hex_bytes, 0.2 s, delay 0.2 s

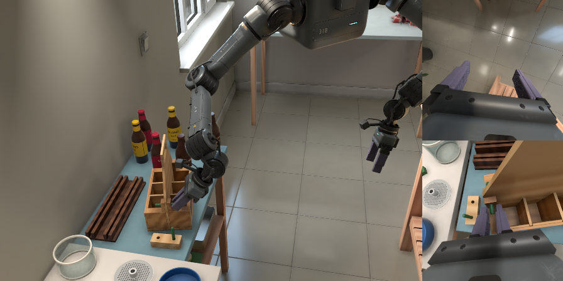R -173 961 1071, -67 75 1, 0 -1 100, 18. L 523 953 1226, -29 94 -20, 12 25 96, 94. Camera 1074, -3 56 83, 100 6 0

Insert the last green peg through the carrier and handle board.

7BB7F87787E881B719AD8800800800800800800000
